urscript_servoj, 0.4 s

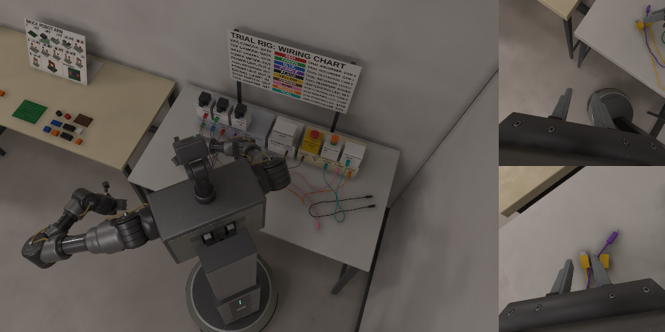R joints 46 4 -75 61 -31 -47 83, 602 10 61, 47 17 -87, 35 -94 0, 33. L joints 36 67 -56 131 -66 -36 111, 392 342 209, 34 -16 -93, -42 -91 0, 36. Torso joints 928. Base. Camera -497 72 1874, 44 -18 -88, -40 -92 -1
servoj([0.8055, 0.0768, -1.3014, 1.0611, -0.5487, -0.8149, 1.4516]) # right
rq_move(179) # right
servoj([0.6234, 1.1684, -0.9788, 2.2829, -1.1557, -0.6214, 1.9321]) # left
rq_move(172) # left
set_torso([0.928])
set_base([0.000, 0.000, 0.0000])

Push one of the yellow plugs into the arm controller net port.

servoj([0.8011, 0.0478, -1.3543, 0.9605, -0.4789, -0.7422, 1.4242]) # right
rq_move(200) # right
servoj([0.6238, 1.1693, -0.9783, 2.2821, -1.1552, -0.6194, 1.9311]) # left
set_base([0.000, 0.000, 0.0006])
